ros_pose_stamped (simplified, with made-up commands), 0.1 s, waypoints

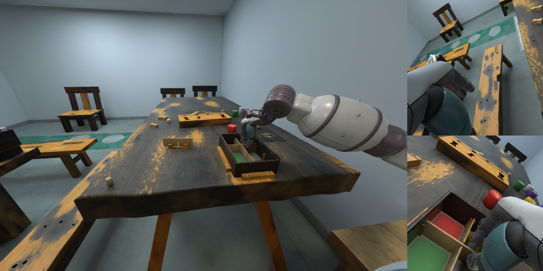R 597 -537 1030, 4 -2 -100, 91 -41 5, 0, tips 22 46 153, 30 67 154, 5 66 155. L 650 251 1286, 0 0 -100, -100 0 0, 119, tips 21 14 152, 30 -130 154, 6 -130 154. Base. Head -34 24. Camera 239 -52 1325, 76 -51 -41, -56 -83 0
right_pose: {position: {x: 0.5974, y: -0.5375, z: 1.0305}, orientation: {x: 0.838, y: 0.545, z: 0.011, w: 0.021}}
right_gripper: {position: 0.0003}
right_thumb: {thumb_x: 0.0219, thumb_y: 0.0458, thumb_z: 0.1527}
right_index: {index_x: 0.0304, index_y: 0.0670, index_z: 0.1541}
right_middle: {middle_x: 0.0052, middle_y: 0.0661, middle_z: 0.1547}
left_pose: {position: {x: 0.6499, y: 0.2508, z: 1.2860}, orientation: {x: 0.707, y: -0.707, z: 0.000, w: 0.000}}
left_gripper: {position: 0.1190}
left_thumb: {thumb_x: 0.0215, thumb_y: 0.0136, thumb_z: 0.1519}
left_index: {index_x: 0.0299, index_y: -0.1296, index_z: 0.1536}
left_middle: {middle_x: 0.0058, middle_y: -0.1302, middle_z: 0.1545}
base: {forward: 0.0000, left: 0.0000, turn_left: 0.000}
head: {pan: -0.593, tilt: 0.418}

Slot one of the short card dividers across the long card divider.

right_pose: {position: {x: 0.5975, y: -0.5375, z: 1.0338}, orientation: {x: 0.839, y: 0.544, z: 0.010, w: 0.019}}
right_gripper: {position: 0.0000}
right_thumb: {thumb_x: 0.0219, thumb_y: 0.0466, thumb_z: 0.1524}
right_index: {index_x: 0.0302, index_y: 0.0665, index_z: 0.1538}
right_middle: {middle_x: 0.0054, middle_y: 0.0659, middle_z: 0.1544}
left_pose: {position: {x: 0.6496, y: 0.2508, z: 1.2863}, orientation: {x: 0.707, y: -0.707, z: 0.000, w: 0.000}}
base: {forward: -0.0003, left: 0.0002, turn_left: 0.000}
